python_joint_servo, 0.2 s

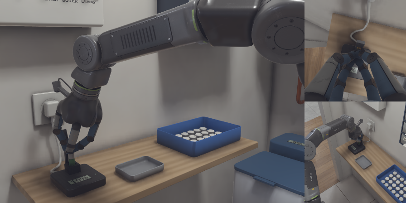R joints 152 -40 125 80 31 52 140, 650 -125 966, 35 -21 -91, -92 -26 -30, 0, tips 0 -7 148, 10 0 148, 0 7 146, -9 -1 146. Camera 396 546 1229, 8 -97 -22, -100 -8 0
arm.servo_j([2.649, -0.694, 2.183, 1.405, 0.540, 0.908, 2.441])
arm.gripper.move(0.000)
arm.move_thumb(0.000, -0.007, 0.148)
arm.move_index(0.010, 0.000, 0.148)
arm.move_middle(0.000, 0.007, 0.146)
arm.move_ring(-0.009, -0.001, 0.146)

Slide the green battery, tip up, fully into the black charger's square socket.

arm.servo_j([2.654, -0.715, 2.194, 1.419, 0.555, 0.887, 2.433])
arm.move_thumb(0.000, -0.001, 0.145)
arm.move_index(0.000, 0.001, 0.144)
arm.move_middle(-0.002, 0.002, 0.144)
arm.move_ring(-0.004, 0.001, 0.144)
